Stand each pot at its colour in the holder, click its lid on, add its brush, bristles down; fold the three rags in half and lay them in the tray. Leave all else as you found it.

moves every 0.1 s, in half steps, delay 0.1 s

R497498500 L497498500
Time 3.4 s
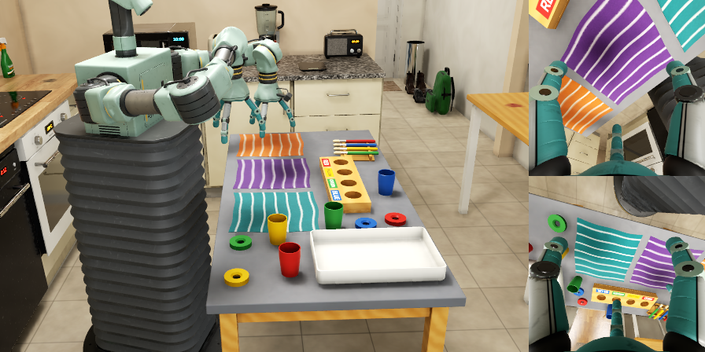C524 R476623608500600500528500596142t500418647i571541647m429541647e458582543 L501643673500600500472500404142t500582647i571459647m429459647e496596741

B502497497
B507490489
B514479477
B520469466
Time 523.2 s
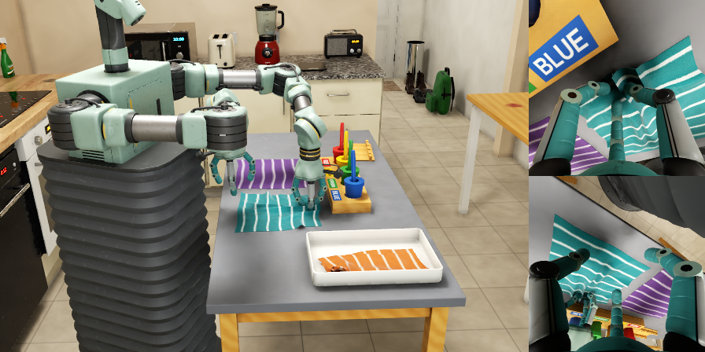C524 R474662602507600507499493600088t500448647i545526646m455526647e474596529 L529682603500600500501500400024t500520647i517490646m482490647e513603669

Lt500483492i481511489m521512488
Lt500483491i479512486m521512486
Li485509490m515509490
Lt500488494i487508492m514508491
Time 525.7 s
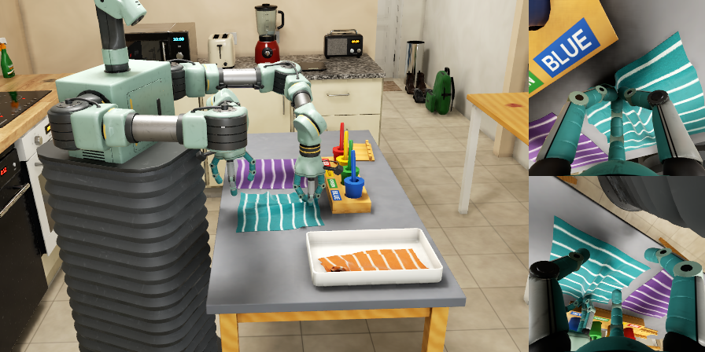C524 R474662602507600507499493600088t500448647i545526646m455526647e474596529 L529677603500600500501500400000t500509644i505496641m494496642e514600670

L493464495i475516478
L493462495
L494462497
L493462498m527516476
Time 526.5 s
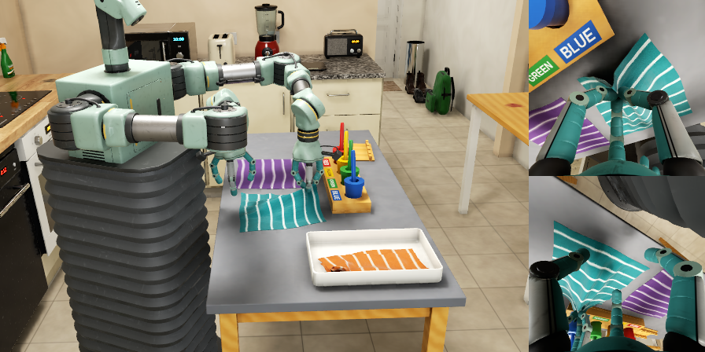C524 R474662602507600507499493600088t500448647i545526646m455526647e474596529 L527666602500600500501500400000t500510644i505496641m494497642e513594670

hold
hold
hold
hold
R506504500499500501500t500504499i496498500m503498499 L497498500
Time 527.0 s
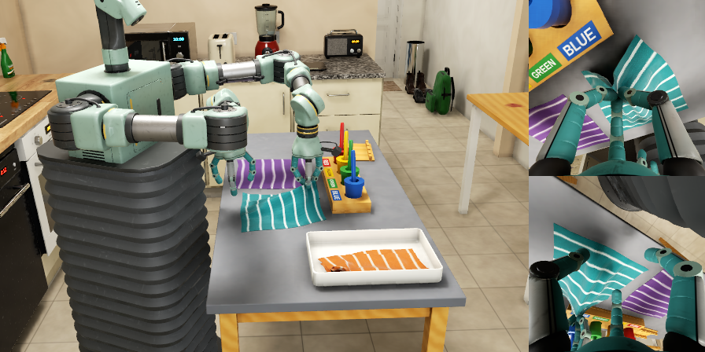C524 R474662602507600507499493600088t500448647i545526646m455526647e474596529 L527664602500600500501500400000t500510644i505496641m494497642e513593670

R514512501t500508499i489494499m510494499
R530524503496500504500t500503500i497499500m502499500
R538534503494500505500
R547540504493500507500m497502500
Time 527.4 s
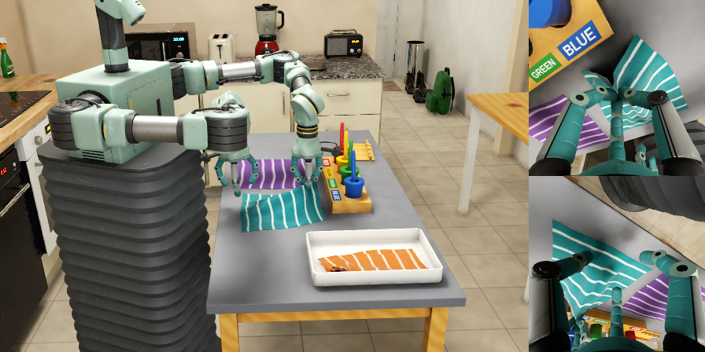C524 R478666603505600505499496600078t500453647i540523646m459523647e475598531 L527664602500600500501500400000t500510644i505496641m494497642e513593670

R548542505493500507500t500499500m499501500
R545540505494500505500i501500500
R538538503496500504500
R528536501497500503500
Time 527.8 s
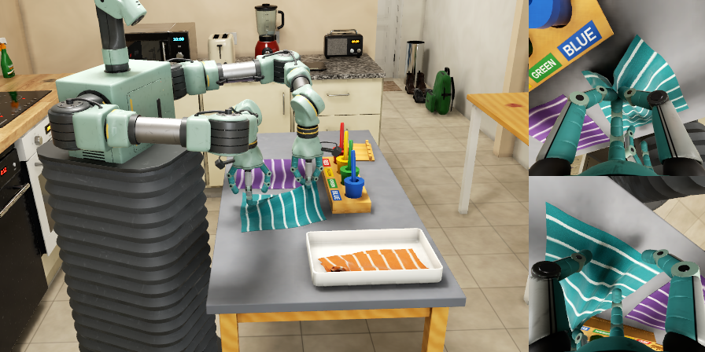C524 R486673604500600501499499600080t500452647i541524646m458524646e475601535 L527664602500600500501500400000t500510644i505496641m494497642e513593670

R521534500
R513532499
R507530499
R503524500
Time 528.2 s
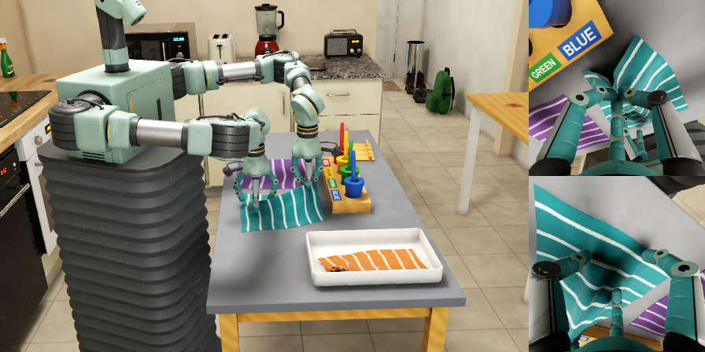C524 R490679604500600500499500600080t500452647i542524646m458524646e475605537 L527664602500600500501500400000t500510644i505496641m494497642e513593670

R500518500
R499510499
hold
hold
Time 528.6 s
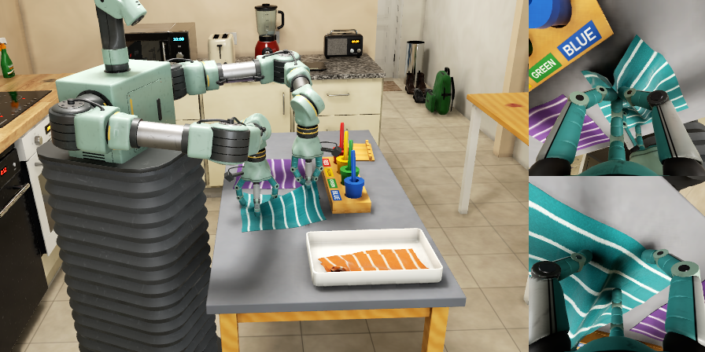C524 R490682604500600500499500600080t500452647i542524646m458524646e475607537 L527664602500600500501500400000t500510644i505496641m494497642e513593670

hold
Rt500505500i494496500m506496500
Rt500516497i481489496m519489496
Rt500525494i469482490m530482490
Rt500521495i475486492m525486492
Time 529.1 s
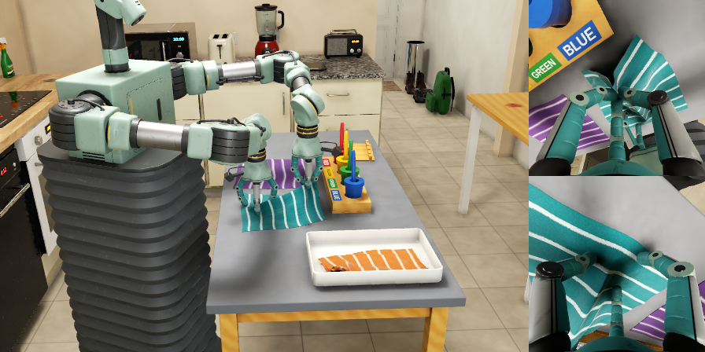C524 R490682604500600500499500600043t500468644i525514643m476514643e475607537 L527664602500600500501500400000t500510644i505496641m494497642e513593670

R496498498t500510498i488493496m512493496
Rt500494502i507504504m493504504
R497498497t500482505i521512508m479512508
Rt500480504i523513507m477514507
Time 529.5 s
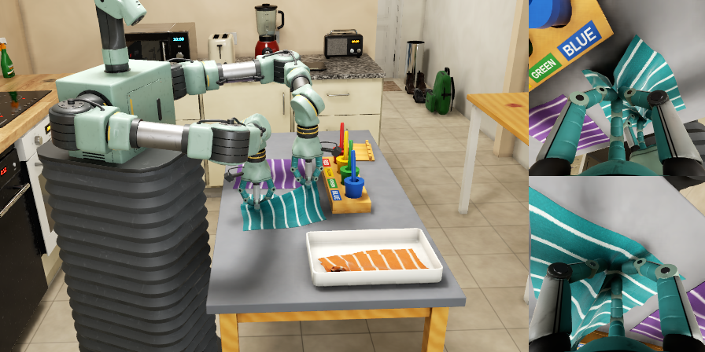C524 R490682603500600500499500600038t500469644i522512643m479512643e475607537 L527664602500600500501500400000t500510644i505496641m494497642e513593670

hold
Ri509505501m491505501
Ri507504500m492504500
Ri506503500m494503500
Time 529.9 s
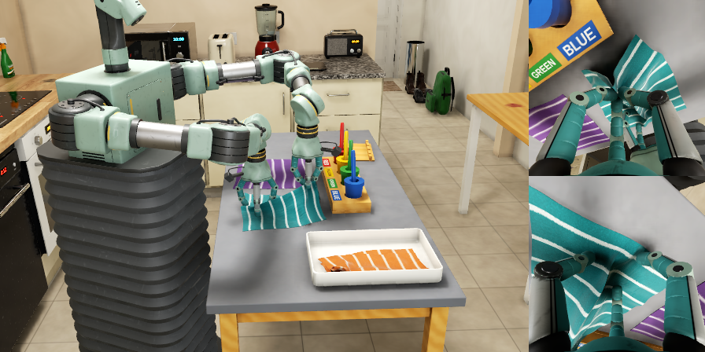C524 R490682603500600500499500600069t500456646i536521646m463521647e475607537 L527664602500600500501500400000t500510644i505496641m494497642e513593670

Rt500502500i498499500m503498500
Rt500509499i488493498m513492498
Rt500504500i495497500m505497500
Rt500499501i502501501m498501501
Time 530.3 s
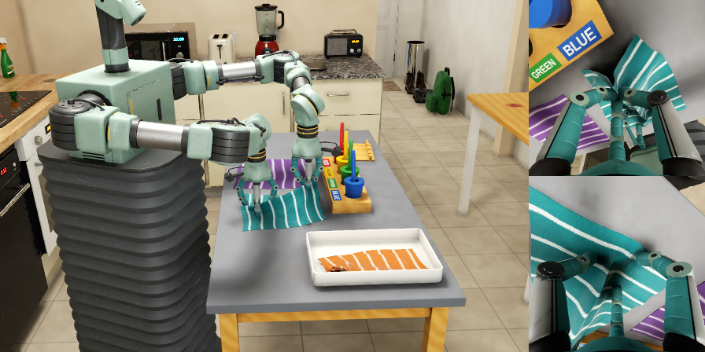C524 R490682603500600500499500600056t500462646i530517645m469518646e475607537 L527664602500600500501500400000t500510644i505496641m494497642e513593670

Rt500499500i504502501m496502501
R497498497t500499500i504502501m496502501
Rt500504500i497498500m504498500
Rt500511498i487493497m514492497
Rt500519495i477487492m523486491
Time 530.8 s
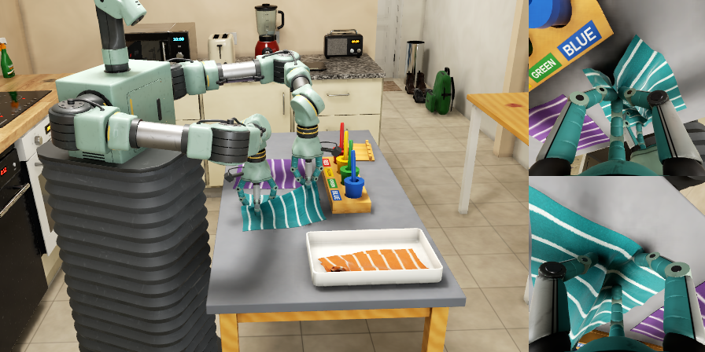C524 R490682603500600500499500600052t500465646i529517646m471517646e475607536 L527664602500600500501500400000t500510644i505496641m494497642e513593670

Rt500517495i479488492m522487491
Rt500509497i489493495m512494495
R497498497t500496502i504502503m496503503
Rt500487504i517510507m483510507
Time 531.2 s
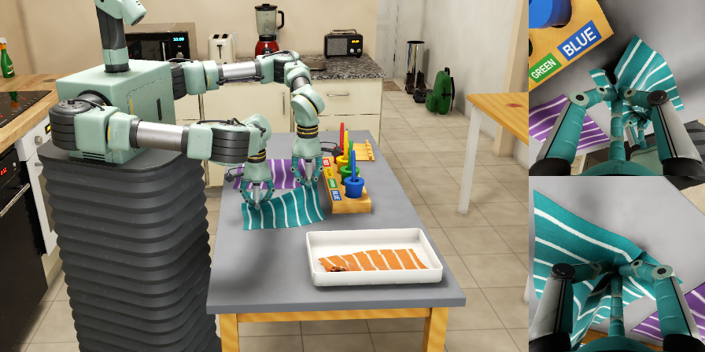C524 R490682603500600500499500600015t500479642i511506640m489507640e475607536 L527664602500600500501500400000t500510644i505496641m494497642e513593670

Rt500486504i519511507m481511507
hold
hold
Rt500497501i506503501m495503501
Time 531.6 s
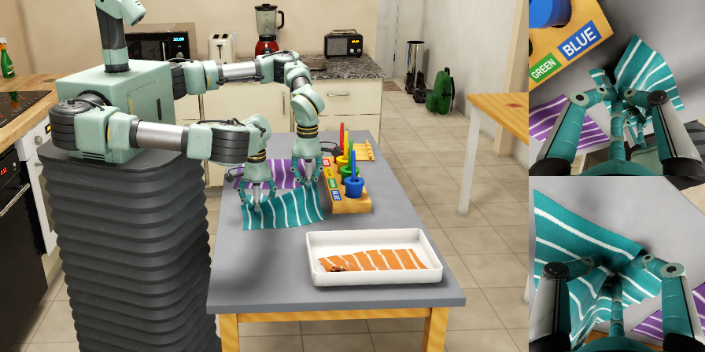C524 R490682603500600500499500600050t500466646i528516646m472516646e475607536 L527664602500600500501500400000t500510644i505496641m494497642e513593670

Rt500499501i505503501
Rt500503500i497498500m503498500
R496498498t500510497i487492496m514492496
Rt500518494i478487491m523487491
Rt500515495i481489492
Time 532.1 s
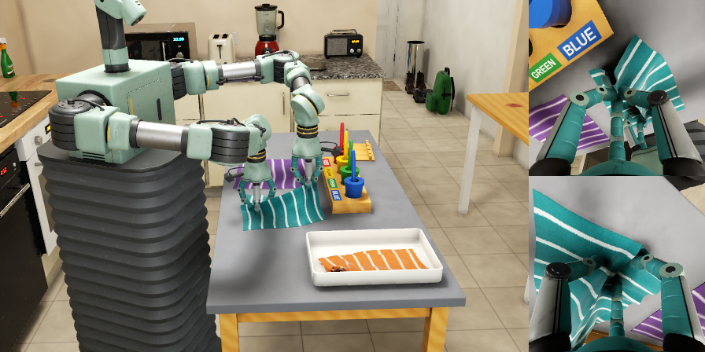C524 R490682603500600500499500600027t500476644i517510642m483510643e475607536 L527664602500600500501500400000t500510644i505496641m494497642e513593670

Rt500491503i511507504m488507504
Rt500488505i516510507m483509507
hold
hold
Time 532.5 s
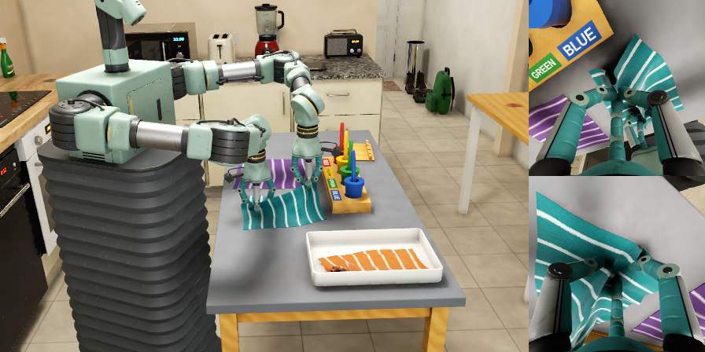C524 R490682603500600500499500600042t500471646i524514646m475514646e475607536 L527664602500600500501500400000t500510644i505496641m494497642e513593670

R497498497t500498501
Ri502501501
Rt500498500i502501501
Ri502501501
Rt500498500
Ri503500501
Rt500500501
Rt500500501i502500501
Rt500509498i490493497m510494497
Rt500517493i479488491m521488491
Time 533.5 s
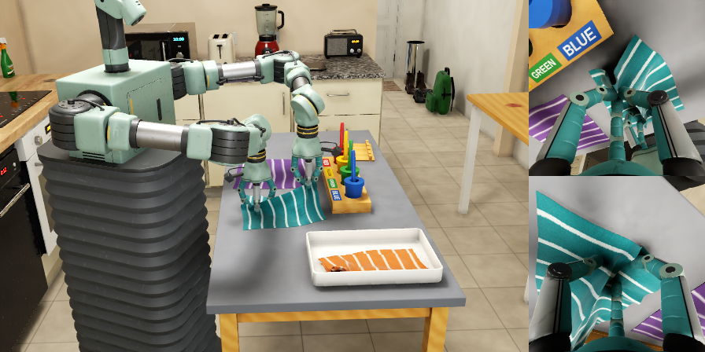C524 R490682603500600500499500600045t500469647i526516647m474515646e475607536 L527664602500600500501500400000t500510644i505496641m494497642e513593670

Rt500518493i478487490m521488491
Rt500493502i509505503m492505503
Rt500488505i515508507m486509507
hold
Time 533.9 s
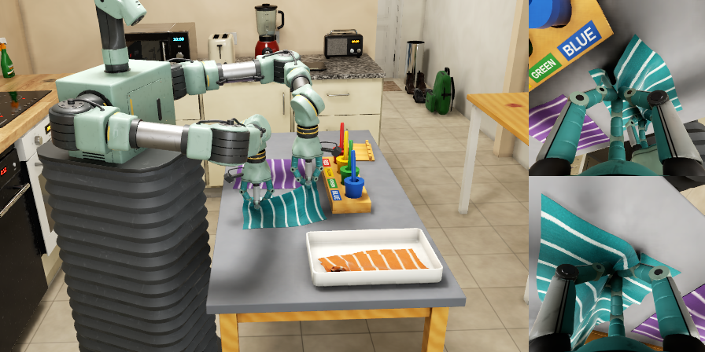C524 R490682603500600500499500600021t500478644i515509643m485508643e475607536 L527664602500600500501500400000t500510644i505496641m494497642e513593670

hold
Ri503502501m497501501
Rt500503499i497498499m504498499
Rt500511496i487492494m513492494
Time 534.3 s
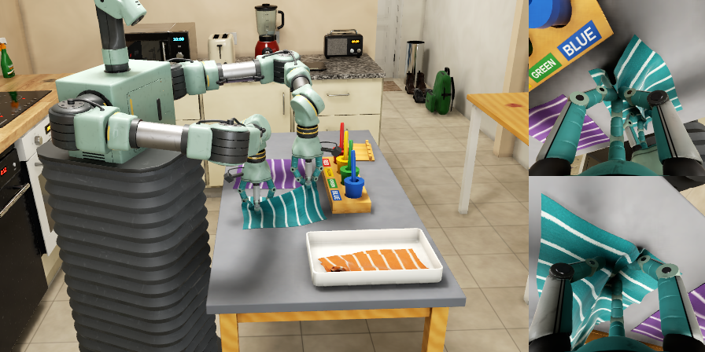C524 R490682603500600500499500600037t500473646i522513646m477513646e475607536 L527664602500600500501500400000t500510644i505496641m494497642e513593670

Rt500518492i478487488m522487488
Rt500517493i479488488m520488488
Rt500493505i510506506m490506506
Rt500492505i508505507m492505507
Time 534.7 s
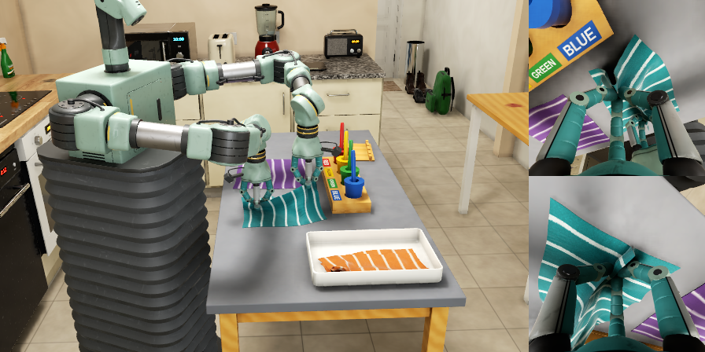C524 R490682603500600500499500600001t500488641i506503638m494503638e475607536 L527664602500600500501500400000t500510644i505496641m494497642e513593670

Rt500499502i501501503m499501503
Rt500497502i506504503m494503503
Rt500499501i505503502m496502502
Rt500498501
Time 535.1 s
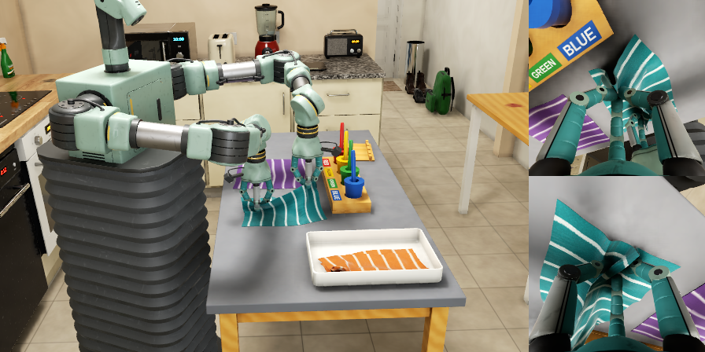C524 R490682603500600500499500600019t500481646i514508645m486508645e475607536 L527664602500600500501500400000t500510644i505496641m494497642e513593670

hold
Rt500498501i501500501
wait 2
R496494498
R494492500
R487492501i501501501
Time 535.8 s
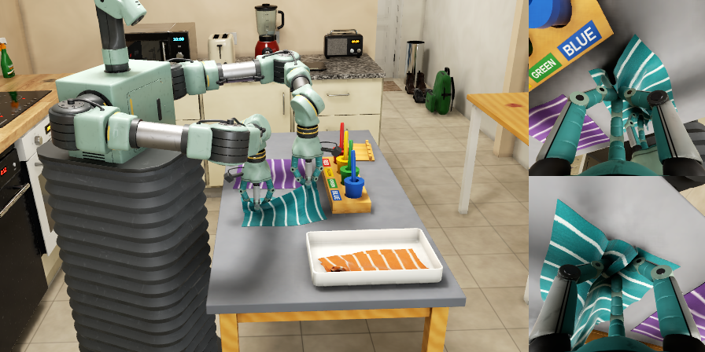C524 R490681603500600500499500600024t500480647i517510647m483509646e475607536 L527664602500600500501500400000t500510644i505496641m494497642e513593670

R480494502
R474498502t500501500i500500499
R476500500
R483502499
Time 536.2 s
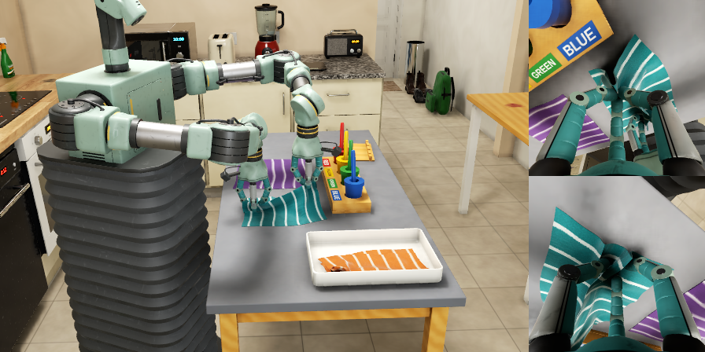C524 R487681603500600500499500600023t500480647i517510646m483509646e475607536 L527664602500600500501500400000t500510644i505496641m494497642e513593670

R490502498
Ri500500501
R497500500
Rt500501500i498499501m501500501
Rt500508497i491495496m509495496
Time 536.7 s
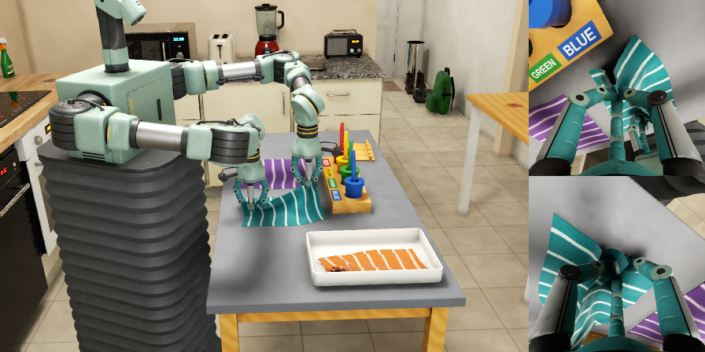C524 R486682603500600500499500600023t500481647i517510647m483510646e475607536 L527664602500600500501500400000t500510644i505496641m494497642e513593670

Rt500516492i482490489m519489489
Rt500517492i481489488m519489488
Rt500507497i493495496m507496496
Rt500511495i489492493m512493492
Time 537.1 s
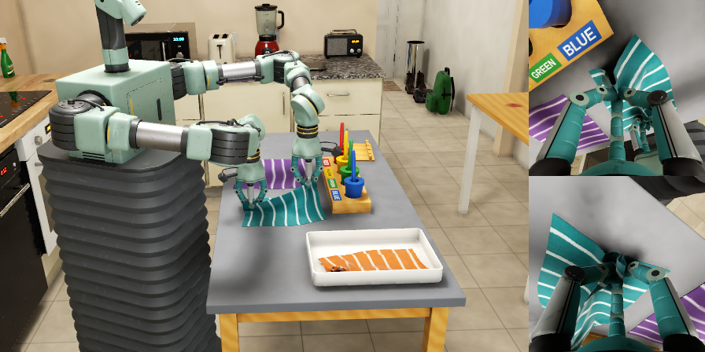C524 R486682603500600500499500600001t500491643i506505642m493505642e475607536 L527664602500600500501500400000t500510644i505496641m494497642e513593670

Ri488492491m513492491
Rt500519488i479487482m522487482
Rt500522486i476485479m525485479
Rt500523485i475484478m526484477
hold
Rt500523484m526484476
Ri476483478
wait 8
R496488498 L499494499
R496476498 L499492499
R496464498 L501488499
